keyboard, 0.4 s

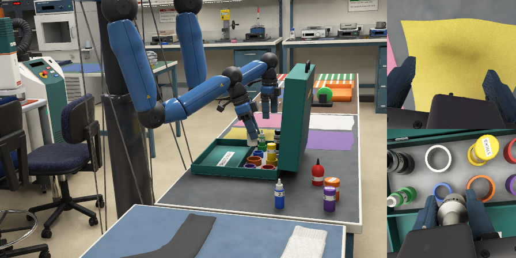R 194 476 1548, 33 94 -9, -26 -1 -97, 39. L 303 484 1869, 1 100 0, -48 0 -88, 94. Base. Camera 586, -2 28 96, 100 6 0

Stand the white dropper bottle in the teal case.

R> d64 f12 s2 q1 x4
